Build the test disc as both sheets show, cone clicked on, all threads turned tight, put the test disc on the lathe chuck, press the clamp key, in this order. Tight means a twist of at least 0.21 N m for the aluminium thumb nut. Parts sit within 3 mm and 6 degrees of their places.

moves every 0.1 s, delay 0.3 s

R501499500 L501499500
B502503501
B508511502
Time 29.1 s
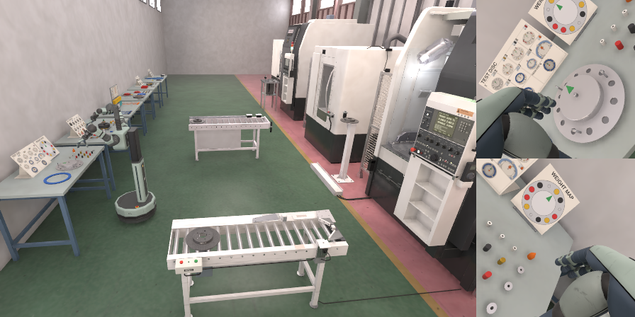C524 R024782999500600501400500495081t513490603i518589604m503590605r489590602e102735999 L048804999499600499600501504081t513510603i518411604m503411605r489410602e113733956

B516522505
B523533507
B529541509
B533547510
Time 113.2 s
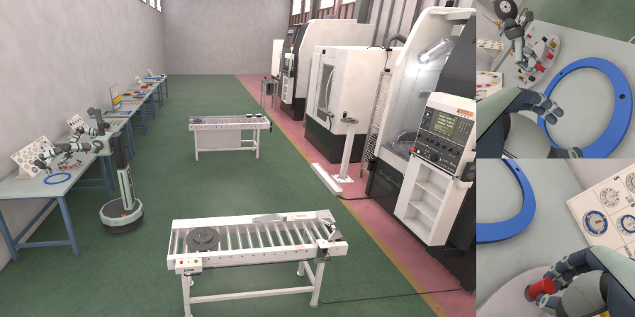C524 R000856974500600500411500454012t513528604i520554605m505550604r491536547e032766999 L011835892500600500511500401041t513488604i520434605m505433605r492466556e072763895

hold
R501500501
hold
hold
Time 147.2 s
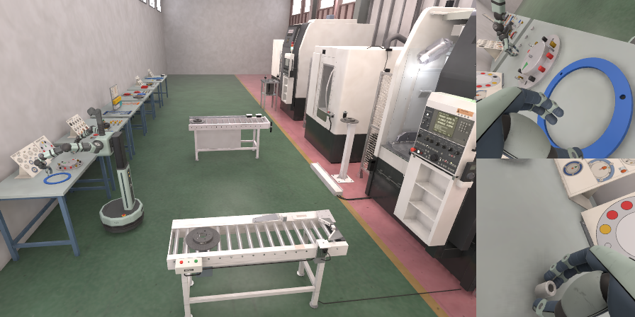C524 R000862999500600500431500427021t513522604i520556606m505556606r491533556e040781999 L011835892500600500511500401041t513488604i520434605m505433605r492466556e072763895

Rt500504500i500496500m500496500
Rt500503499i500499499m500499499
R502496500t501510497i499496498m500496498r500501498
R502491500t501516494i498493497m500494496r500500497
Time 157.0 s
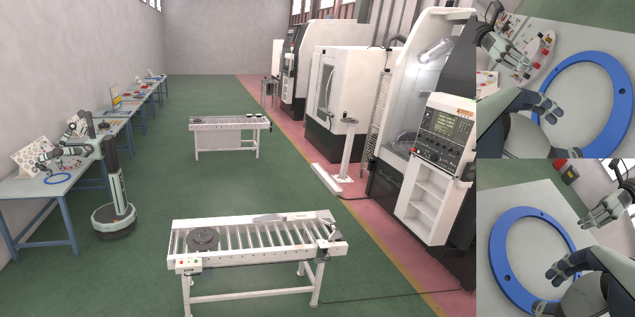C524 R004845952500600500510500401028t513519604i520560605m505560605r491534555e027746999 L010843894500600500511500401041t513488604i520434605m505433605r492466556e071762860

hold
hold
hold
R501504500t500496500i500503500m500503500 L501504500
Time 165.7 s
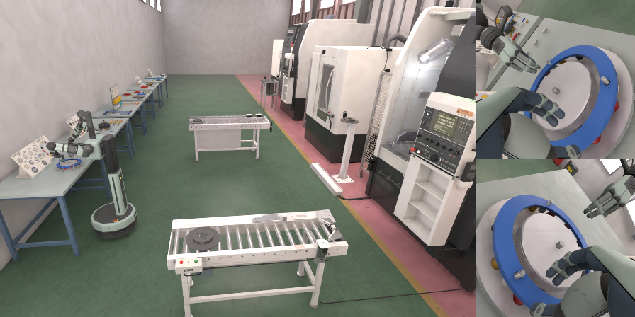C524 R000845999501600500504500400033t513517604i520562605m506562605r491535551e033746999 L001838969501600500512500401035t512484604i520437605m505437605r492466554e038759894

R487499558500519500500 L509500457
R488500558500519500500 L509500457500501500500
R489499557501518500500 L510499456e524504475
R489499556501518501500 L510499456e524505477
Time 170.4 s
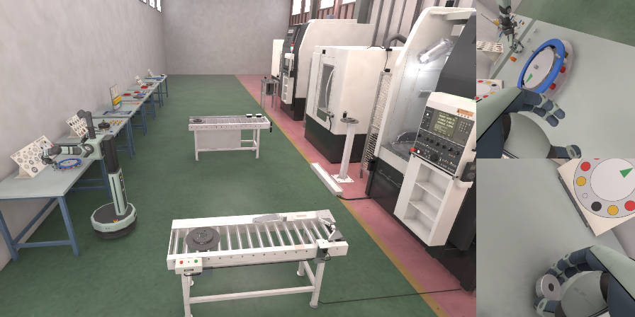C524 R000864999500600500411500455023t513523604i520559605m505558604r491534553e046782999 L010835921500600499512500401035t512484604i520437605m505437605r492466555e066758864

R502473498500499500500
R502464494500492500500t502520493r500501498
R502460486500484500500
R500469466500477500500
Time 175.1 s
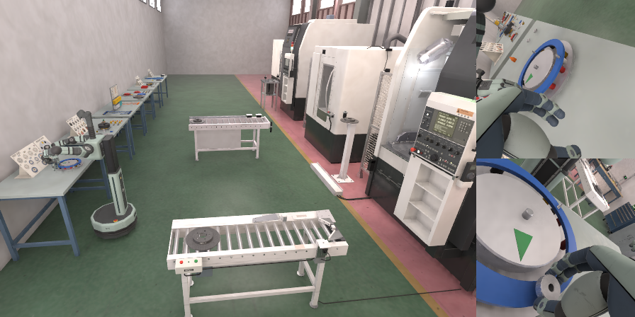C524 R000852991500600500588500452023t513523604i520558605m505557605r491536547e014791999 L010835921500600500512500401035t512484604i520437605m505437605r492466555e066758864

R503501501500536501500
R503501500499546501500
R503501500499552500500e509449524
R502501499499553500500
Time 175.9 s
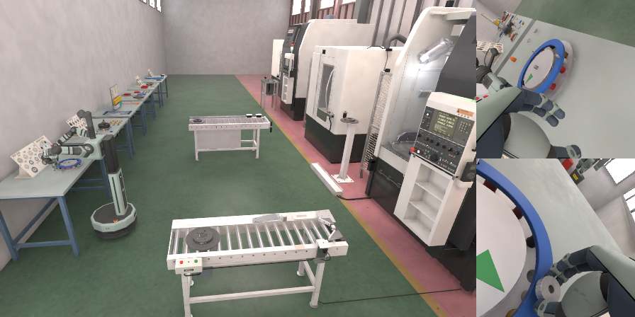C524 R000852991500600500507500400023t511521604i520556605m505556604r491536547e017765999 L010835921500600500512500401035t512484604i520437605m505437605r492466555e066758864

R502501498500553500500
R502501498500553500500t506522494e504489479
R502501498500553500500t507522493
R502501499500553500500
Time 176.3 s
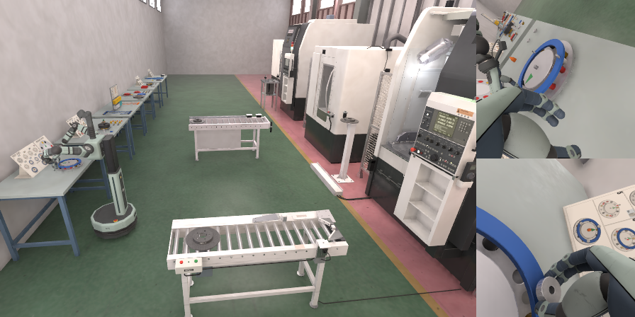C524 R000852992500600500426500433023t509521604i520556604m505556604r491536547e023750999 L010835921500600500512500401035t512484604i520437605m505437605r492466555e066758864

R502501498500553500500
R502500498500554501500
R502500498500554501500
R502500498500552500500
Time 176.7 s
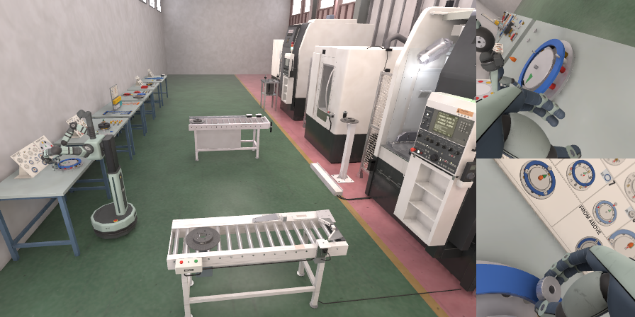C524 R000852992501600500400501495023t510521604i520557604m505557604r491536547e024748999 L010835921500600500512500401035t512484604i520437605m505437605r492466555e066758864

R502500498500545500500t507521493m500491497
R502500498500535500500
R503500498500519500500
R502500498499506500500
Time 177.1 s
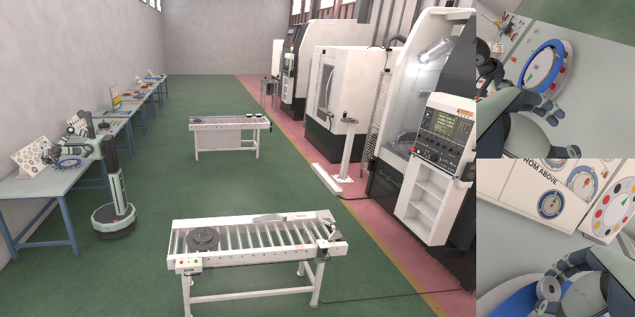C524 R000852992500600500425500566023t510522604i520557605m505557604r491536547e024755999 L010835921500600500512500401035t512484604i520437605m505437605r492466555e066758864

R502500498499501500500t506520494i498488497
hold
Rt504515496i498490498m499492498
R501501498499499500500t501505499i500496499m500497499
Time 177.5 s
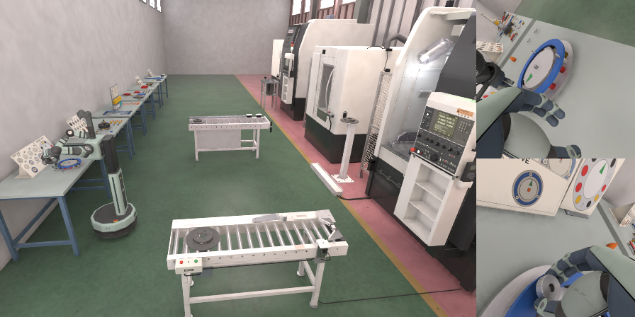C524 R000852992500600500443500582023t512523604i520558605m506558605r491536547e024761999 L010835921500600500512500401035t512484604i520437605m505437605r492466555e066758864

R501501499499498500500t499499500i500499500m501500500
R501501499500498499500i501500500m501501500
R501501499500497499500t499499500i500501500
R501500499499489500500t500499500m500501500
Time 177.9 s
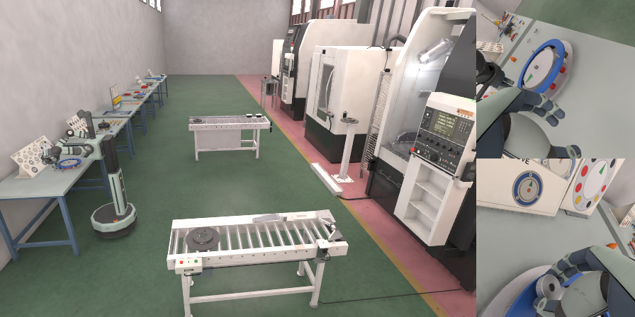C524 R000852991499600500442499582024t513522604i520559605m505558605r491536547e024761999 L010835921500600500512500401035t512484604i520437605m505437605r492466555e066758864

R501499499499479500500t500497500i500502500m500502500
R501499501500466500500i500503499m500502499
R500499502500456500500i500502500
R500499501499450500500
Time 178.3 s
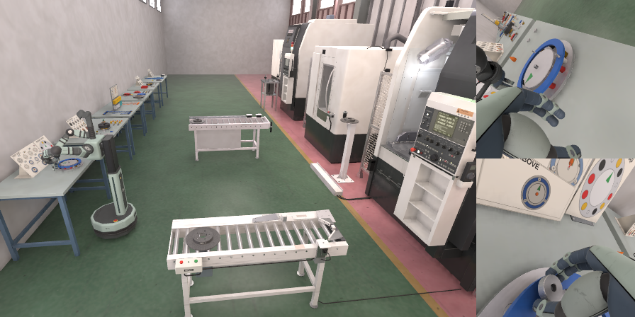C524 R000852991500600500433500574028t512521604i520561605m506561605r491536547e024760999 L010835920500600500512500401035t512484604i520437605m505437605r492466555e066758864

R501499501499448500500t500498500i500499500r500499502
R501499502500447500500t500498500m500500501r500499504e498492551
R500499502500447500500r500499504
R500499502499447499500r500499505
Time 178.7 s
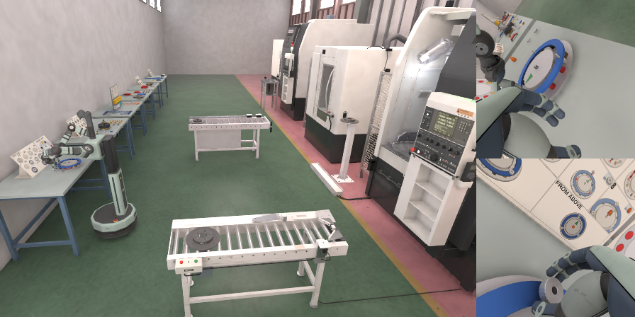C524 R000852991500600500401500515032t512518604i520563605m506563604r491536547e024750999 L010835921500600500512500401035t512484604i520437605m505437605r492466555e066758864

R500498501499447499500r500499504
R500498501499447500500r500499504
R500499502499447500500
R500499502499447500500
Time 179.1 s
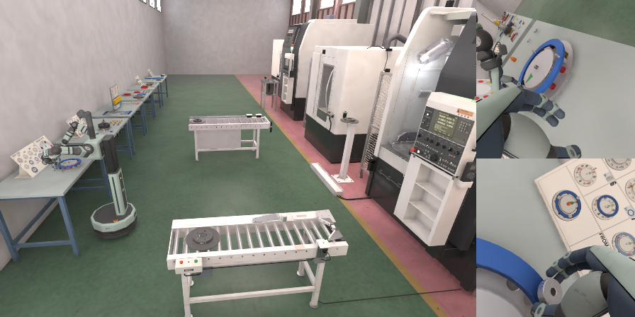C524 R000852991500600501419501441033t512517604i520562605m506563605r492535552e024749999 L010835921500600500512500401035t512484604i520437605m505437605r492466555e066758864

R500499502500447500500
R500499502500447500500
R500499502500447500500
R501500502500448500500
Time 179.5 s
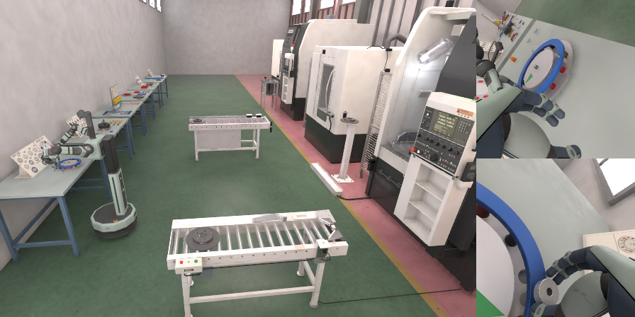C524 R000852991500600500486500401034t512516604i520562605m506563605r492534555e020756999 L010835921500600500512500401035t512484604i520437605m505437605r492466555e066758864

R502500502501450499500
R502499502501457499500
R502499502500468500500
R503498501500482500500
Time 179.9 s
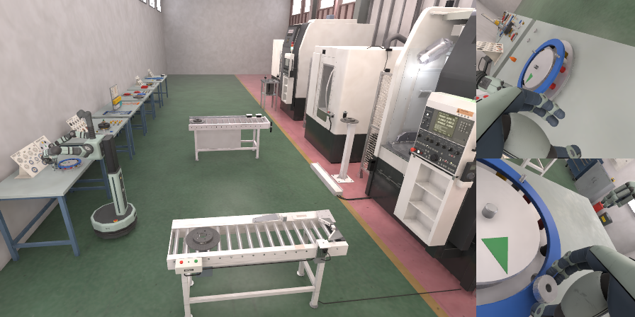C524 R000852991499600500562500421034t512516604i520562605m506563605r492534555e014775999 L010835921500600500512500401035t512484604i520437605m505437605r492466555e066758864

Ri499500501
hold
hold
R504500501500502500500i500498500m500498500
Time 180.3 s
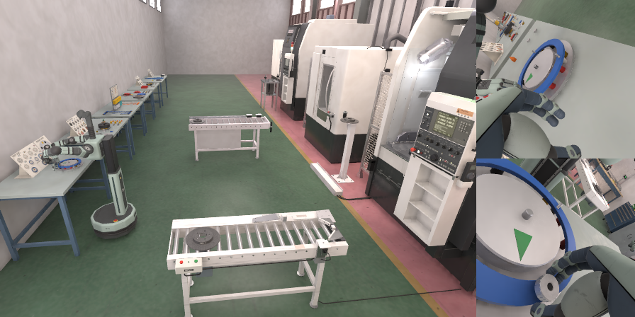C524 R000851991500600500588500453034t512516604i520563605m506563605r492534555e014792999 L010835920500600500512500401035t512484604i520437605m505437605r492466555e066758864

R504499500500503500500t500504501i500494500m500495500
Rt500508501i500493500m500495500
R503499501500501500500t500504500i500494500m500495500
R503499502500501500500t500505500i500499500m500494500
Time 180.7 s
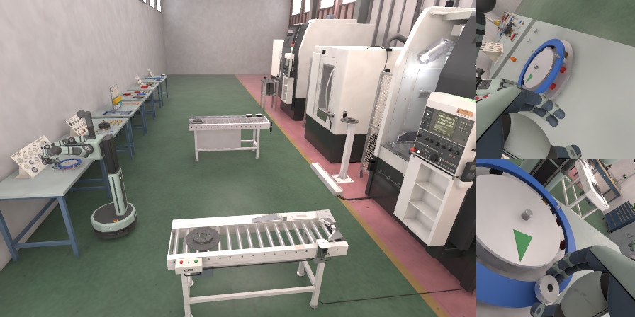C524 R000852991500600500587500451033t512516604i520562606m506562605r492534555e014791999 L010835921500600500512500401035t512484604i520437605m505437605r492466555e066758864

R502500502500503500500t501506499i500495499m499497499
R502500502500512500500t502516496i499491497m499494497r500500498
R502500502500524500500t503523492i498486496m499490495e499474520
R502499501500538501500t503524492r500500497
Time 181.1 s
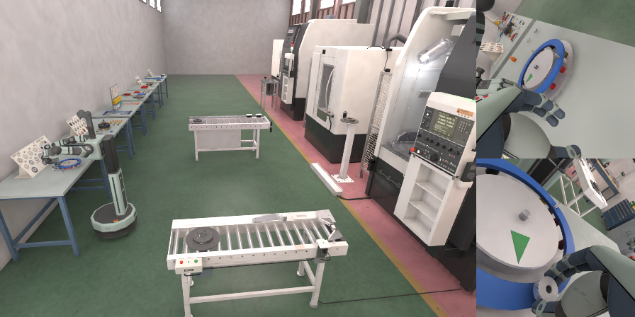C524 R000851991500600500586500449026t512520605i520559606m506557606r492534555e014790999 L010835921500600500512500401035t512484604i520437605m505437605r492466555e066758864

R503499500500549501500
R503499500499555500500t504522492i498486496r500500498
R503499500499558500500r500500498
R503499499500559500500r500500498
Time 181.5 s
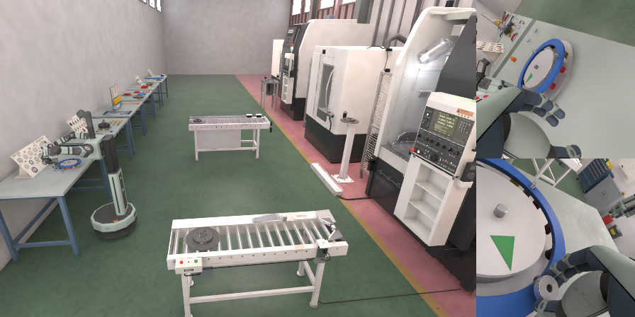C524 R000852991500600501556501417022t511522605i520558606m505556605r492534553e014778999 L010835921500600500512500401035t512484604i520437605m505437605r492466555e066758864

R503499499500558500500
R503500499500558500500t506523492i498488496r500500498
R503500499500558500500e510480487
R503500499501557500500
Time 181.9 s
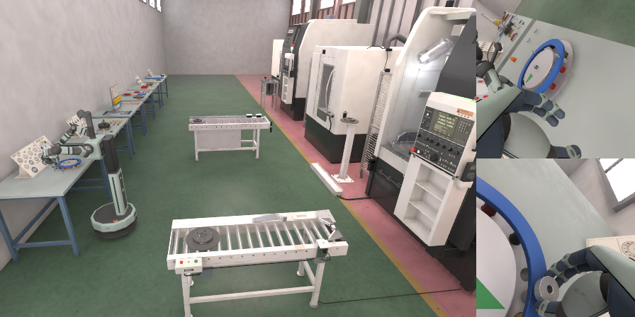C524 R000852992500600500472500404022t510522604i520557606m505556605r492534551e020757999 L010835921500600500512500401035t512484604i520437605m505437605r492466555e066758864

R503500499501557500500i498487496r500501498
R502500499501556500500
R502500499500556500500
R502500499500558501500
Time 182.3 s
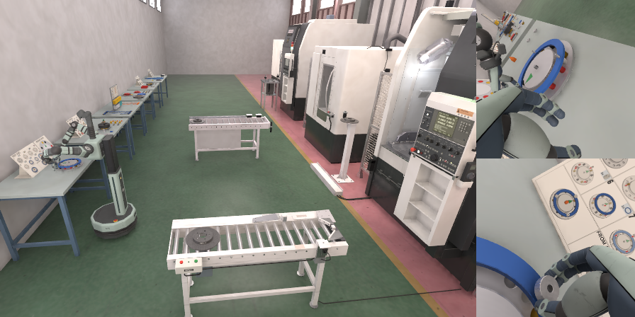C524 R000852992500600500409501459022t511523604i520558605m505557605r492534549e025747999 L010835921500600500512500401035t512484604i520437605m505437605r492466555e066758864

R501500499501559500500t505522493i498486496r500501499
R502499499500552500500
R502499500500542500500
R502500500500527500500
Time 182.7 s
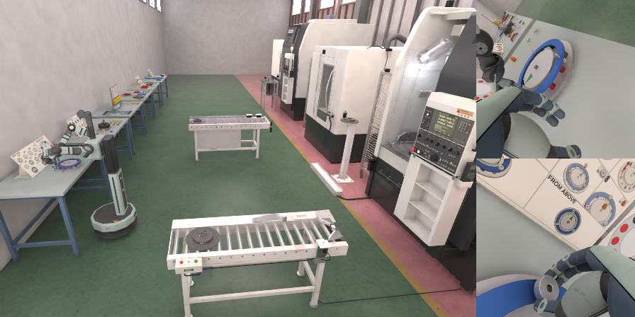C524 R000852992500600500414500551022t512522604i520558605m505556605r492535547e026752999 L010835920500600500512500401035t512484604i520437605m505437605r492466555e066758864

hold
R502499500500503500500m500492497
Rt504516495i499489497m500495498
Rt503514496i499490498m500496499
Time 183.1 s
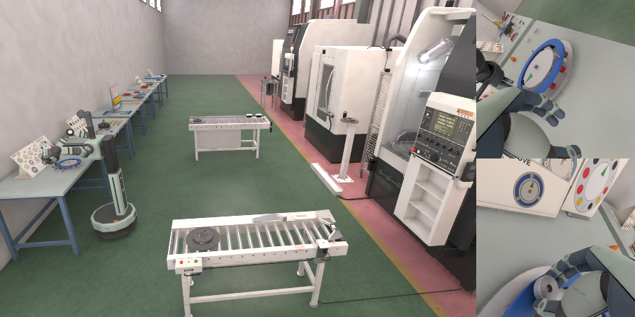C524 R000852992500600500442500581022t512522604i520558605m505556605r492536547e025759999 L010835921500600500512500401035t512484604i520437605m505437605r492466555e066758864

R501500500500499500500t501507498i499496499m500498499
R501500500500498500500t499500500i499500500m500499500
R501499501500497500500t500499500m500500499
Rt500499500i500500499
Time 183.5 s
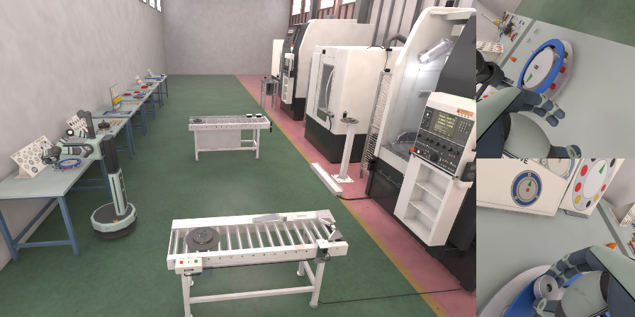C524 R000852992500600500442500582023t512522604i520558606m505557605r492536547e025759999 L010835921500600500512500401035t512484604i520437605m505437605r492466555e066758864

R501500500499492500500t500499500i500501500m500501500
R501500500500483500500t500498500i500502500m500502500
R501499501500470500500t500495500i500505500m500505500r500499501
R500499501500458500500t500496500i500503500m501505500r500499504e499480530
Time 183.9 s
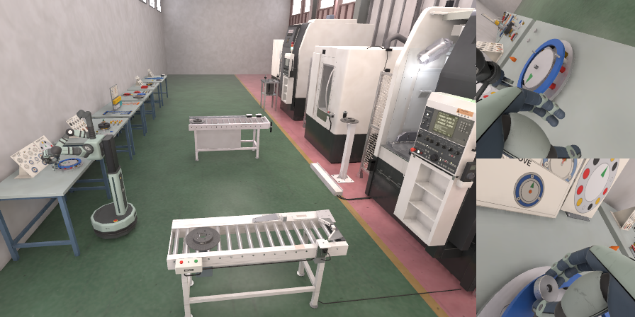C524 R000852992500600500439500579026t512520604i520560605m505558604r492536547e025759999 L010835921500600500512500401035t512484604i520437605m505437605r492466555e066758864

R501499501500451500500r500498505
R501500502499449500500i500499500m501501501r500498505
R501499501499448499500r500499505
R500499501499447500500m500499500
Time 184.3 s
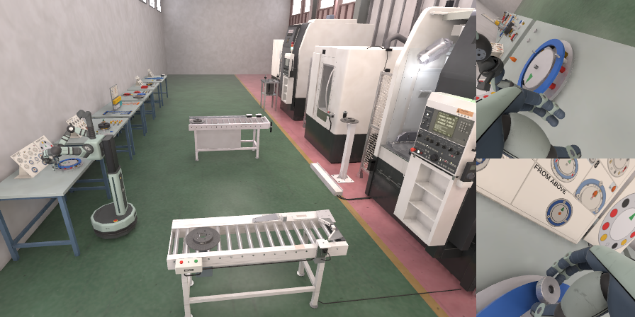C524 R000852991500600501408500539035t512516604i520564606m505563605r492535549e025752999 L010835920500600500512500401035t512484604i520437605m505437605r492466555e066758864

R500499501499447500500r500500503
R500499501499447500500
R500499501499447500500
R500499501500447500500
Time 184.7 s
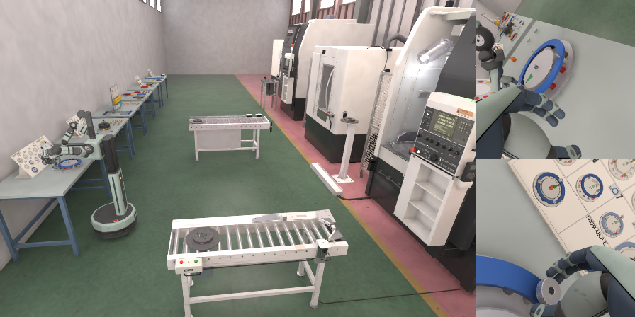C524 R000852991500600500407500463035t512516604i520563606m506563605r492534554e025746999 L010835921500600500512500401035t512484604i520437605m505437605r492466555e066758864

R500500502500447500500
R500500502500447499500
R501499501500448499500
R501499501500448500500
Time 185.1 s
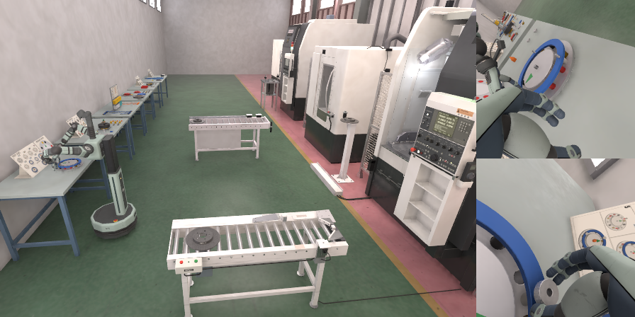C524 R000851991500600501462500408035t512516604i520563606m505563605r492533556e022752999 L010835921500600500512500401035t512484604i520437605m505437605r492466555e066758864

R501500501500448500500
R502500502500450499500
R502499502500456499500e495555476
R501499503500464500500
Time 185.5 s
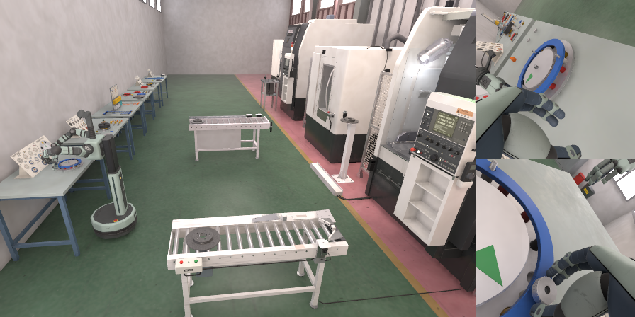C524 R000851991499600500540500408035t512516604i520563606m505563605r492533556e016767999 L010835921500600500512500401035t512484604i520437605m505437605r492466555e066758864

R503498501500477500500
R504498500500490500500
hold
hold
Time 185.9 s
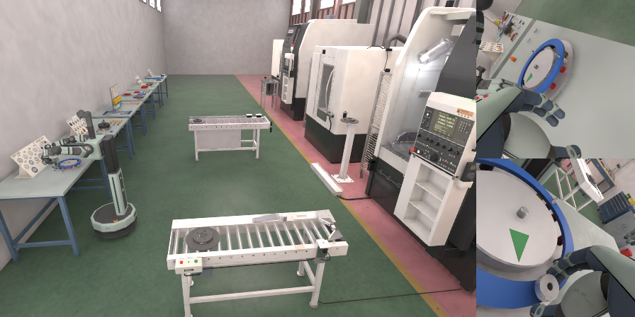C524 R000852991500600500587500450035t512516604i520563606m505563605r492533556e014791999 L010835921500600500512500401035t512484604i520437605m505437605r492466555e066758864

R502499502501501500500i500499500
R502499502501502500500t501504500i500496500m500497500
R503500501500502500500t501507500i500494500m500493500
R503499501500502500500t500510500i500494500m500490500
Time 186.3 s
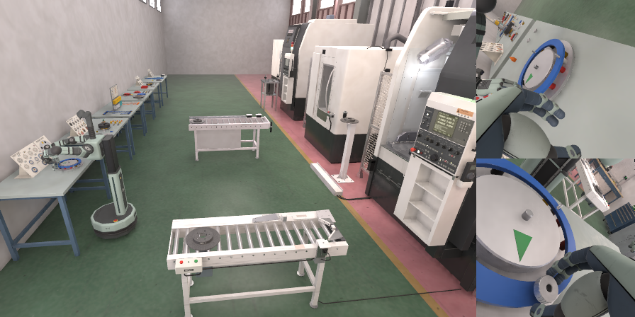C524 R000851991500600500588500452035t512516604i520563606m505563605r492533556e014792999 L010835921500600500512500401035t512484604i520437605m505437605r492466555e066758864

Rt500503499i500498499m500500499
R502499502500501500500t501509497i499495498m500498498r500500498
R502500502500503500500t502517494i499491497m499494496
R502499502500512501500t502518494i499489497m499492497r500500497
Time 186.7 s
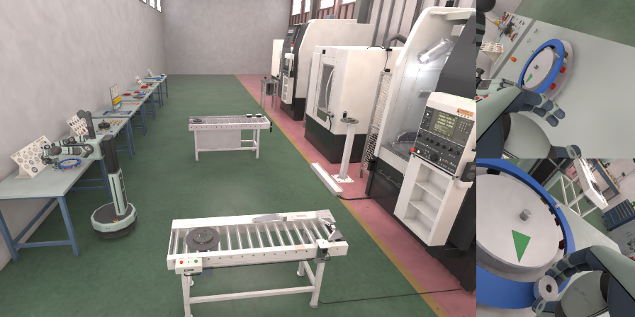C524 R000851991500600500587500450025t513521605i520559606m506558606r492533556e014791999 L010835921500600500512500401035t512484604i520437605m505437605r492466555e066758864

R502499502500524501500t502519494i499487497m499490497
R503499501500538500500i498487497r500500498
R503499500499549500500r500500498
R503499500499555500500r500500498
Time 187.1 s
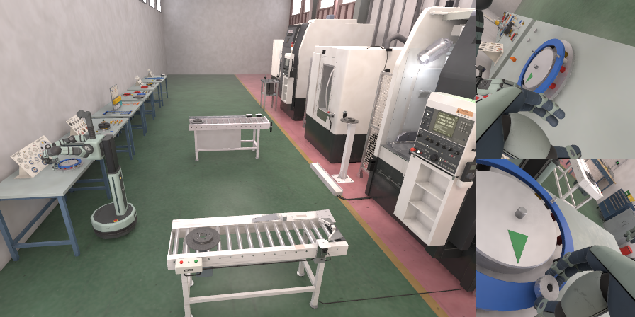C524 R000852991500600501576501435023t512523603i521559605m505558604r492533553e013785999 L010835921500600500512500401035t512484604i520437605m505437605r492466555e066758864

R502499500500558500500
R502499499500559501500t504520494r500500498
R502499499500559501500e516463502
R502500499500558500500
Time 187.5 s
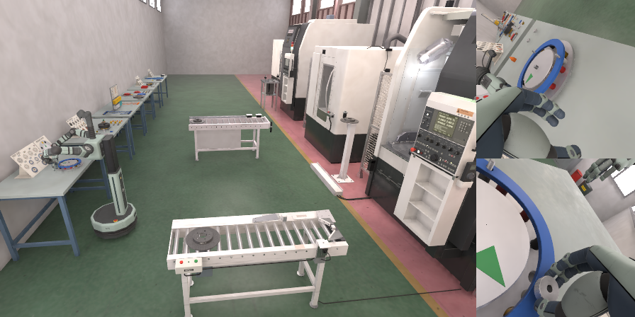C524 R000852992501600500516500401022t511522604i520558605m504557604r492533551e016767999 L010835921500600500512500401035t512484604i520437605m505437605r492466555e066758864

R502500499501558500500m501493498r500501498
R502500499501557500500
R502500499501556501500
R502500500501556501500
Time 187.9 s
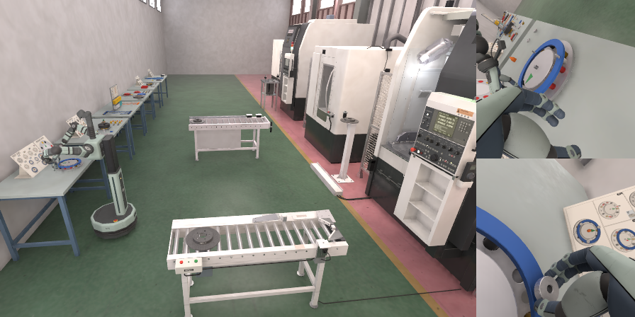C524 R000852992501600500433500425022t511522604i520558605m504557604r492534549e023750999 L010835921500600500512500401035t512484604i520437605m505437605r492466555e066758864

R502500500500556500500m500492497r500501499
R501500500500557500500
R501500500501559501500
R501500500501553501500e495532468
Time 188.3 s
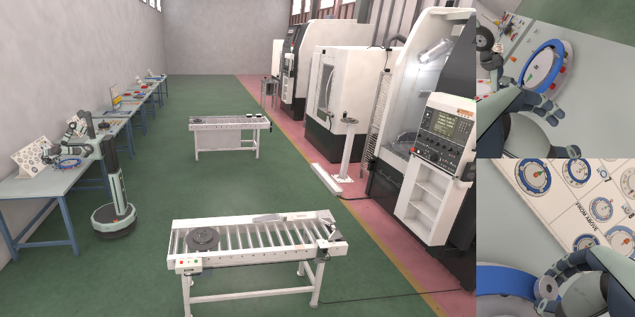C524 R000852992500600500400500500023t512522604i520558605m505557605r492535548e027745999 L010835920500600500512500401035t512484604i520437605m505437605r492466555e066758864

R502500500500543500500e491533481
R502500501500527500500
R502500501500511500500
hold
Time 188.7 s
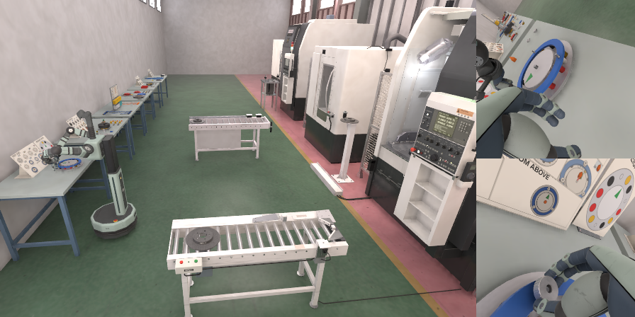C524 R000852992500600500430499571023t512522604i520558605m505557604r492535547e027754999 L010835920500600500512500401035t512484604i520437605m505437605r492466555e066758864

hold
R501500501500499499500t504519494i498490497m500494498r500501500
R501500501500498499500t502509498i499495499m500497499
R501500501500498500500t499500500i500501500m500501500r500499500
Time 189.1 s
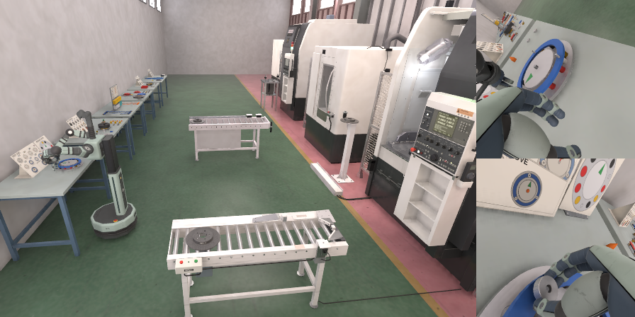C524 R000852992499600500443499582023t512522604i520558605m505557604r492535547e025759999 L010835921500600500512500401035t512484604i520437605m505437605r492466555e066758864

R501500501500497500500t500499500r500499500
R501500501500490500500i500501500m500501500
R501500501499479500500t500499500m500501500
R501499501499466500500t500499500i500502500m500502500
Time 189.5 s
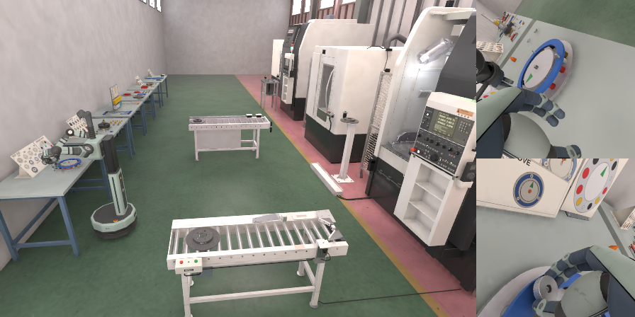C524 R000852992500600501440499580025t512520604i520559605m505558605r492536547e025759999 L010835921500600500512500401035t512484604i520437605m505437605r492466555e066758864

R500499501500456500500t499496500i500504500m500504500
R500499501500450500500t500497500
R501500501499448500500t500497500i500501500m500502500r500500501
R501500501499448500500r500499504
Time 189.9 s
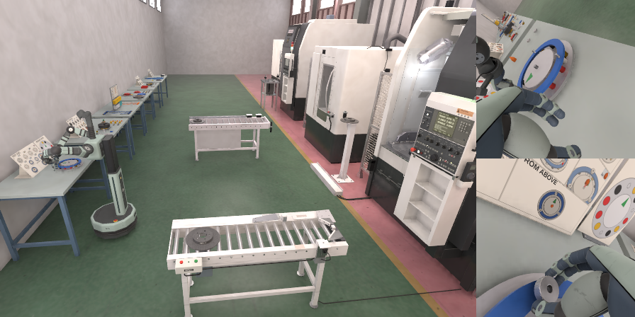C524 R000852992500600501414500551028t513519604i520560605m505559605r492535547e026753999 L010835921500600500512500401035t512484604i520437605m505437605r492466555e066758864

R500499501499447500500r500500505
R500499500499447500500r500500506
R500499500499447500500r500499505
R500499501499447499500m500500501
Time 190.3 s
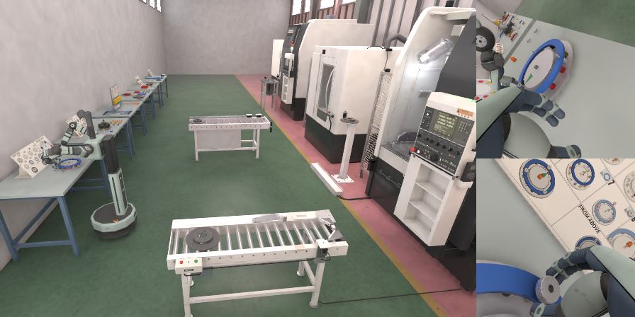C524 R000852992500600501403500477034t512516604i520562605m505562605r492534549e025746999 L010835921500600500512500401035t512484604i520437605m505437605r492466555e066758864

R500499501500447499500
R500499501500447500500r500500501
R500499501499447500500
R500500502499447500500
